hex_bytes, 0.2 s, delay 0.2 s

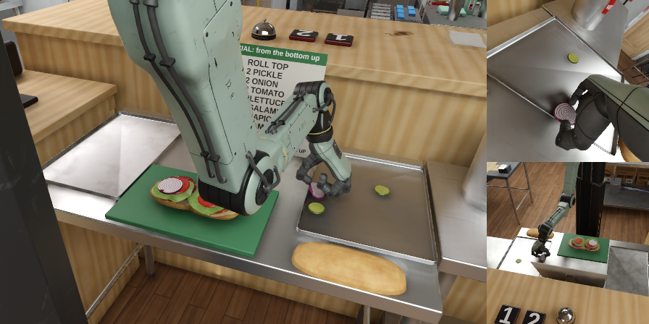R 209 594 795, -31 95 10, 90 32 -28, 23, tips 22 27 128, 23 86 130, 8 53 88, -13 49 78. Base. Camera 609, 2 54 84, 100 -4 0

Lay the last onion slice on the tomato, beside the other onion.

80A7947EE800800800B0C7E77D38267FE831821800800800800809811800800800
